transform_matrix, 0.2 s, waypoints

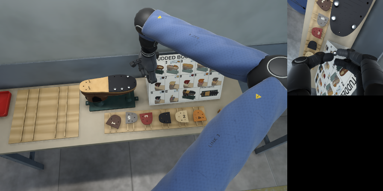R 754 -421 1017, 0 -1 -100, 96 30 0, 3, tips 0 -15 159, 15 13 160, -15 8 159. Base. Camera 197 -319 1898, 45 -7 -89, -12 -99 2
matrix: -0.296 0.955 0.002 0.754 0.955 0.296 -0.011 -0.421 -0.011 -0.001 -1.000 1.017; gripper: 0.003; thumb: 0.000 -0.015 0.159; index: 0.015 0.013 0.160; middle: -0.015 0.008 0.159
base: 0.000 0.000 0.000

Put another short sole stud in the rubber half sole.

matrix: -0.281 0.960 0.003 0.770 0.960 0.281 -0.002 -0.367 -0.003 0.002 -1.000 1.024; gripper: 0.001; thumb: 0.000 -0.013 0.158; index: 0.015 0.009 0.159; middle: -0.015 0.009 0.159
